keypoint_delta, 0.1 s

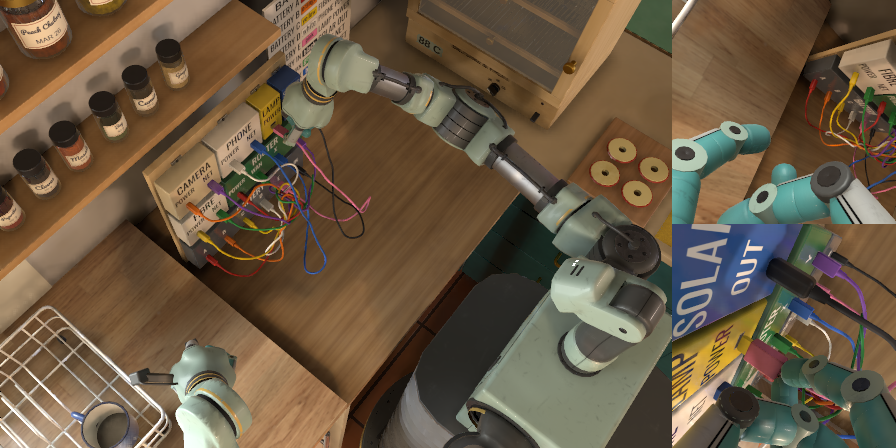R -63 1047 722, -35 93 7, 68 31 -66, 12, tips 0 27 99, 6 3 145, -7 4 145. L -198 1035 290, -27 77 58, -34 -64 69, 29, tips 0 -29 102, 17 -9 146, -17 -9 146. Base. Camera 1333, 2 89 45, 100 -2 0

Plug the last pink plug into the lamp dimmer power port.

R496500503509504491492497507t500501500i492498495m507499496 L500500500499497503502503496t500500500i500501500m500500500 B500500500
